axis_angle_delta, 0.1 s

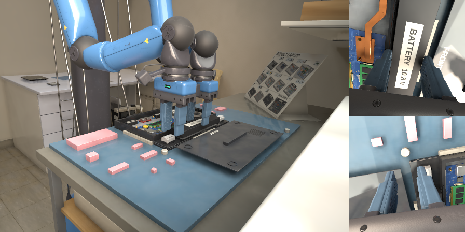R 522 -154 74, 0 0 -100, -100 -1 0, 32. L 487 5 56, -1 0 -100, 100 2 -1, 46. Base. Camera 879 -573 277, -62 73 -30, 75 66 5

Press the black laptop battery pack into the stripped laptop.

right position: 0.0 0.0 0.0
left position: 0.0 0.0 -0.3; rotation: 0.20 -0.79 -0.58 0.9; gripper: 3.6
base: 0.0 0.0 0.0
